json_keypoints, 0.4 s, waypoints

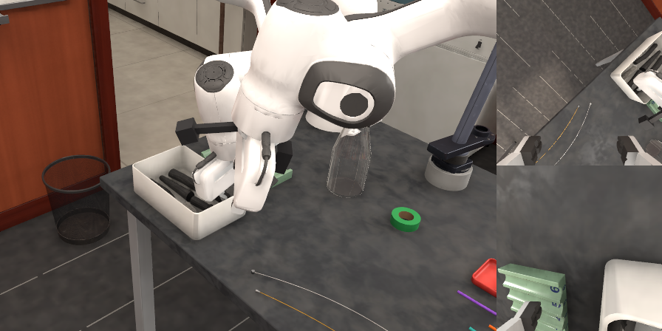R 489 -152 51, -30 -6 -95, 94 18 -30, 80. L 650 82 250, 14 -21 -97, -53 -84 10, 80. Camera 1001 608 690, -48 -69 -54, -84 53 6
{"right": {"points": [524.6, -145.0, 164.9, 442.2, -160.9, 65.7, 535.7, -142.8, 35.4]}, "left": {"points": [633.4, 107.0, 366.2, 623.5, 39.9, 255.3, 676.7, 123.9, 244.9]}}

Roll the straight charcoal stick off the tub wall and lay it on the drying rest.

{"right": {"points": [545.9, -141.2, 158.4, 462.9, -157.2, 59.7, 556.3, -139.0, 28.8]}}
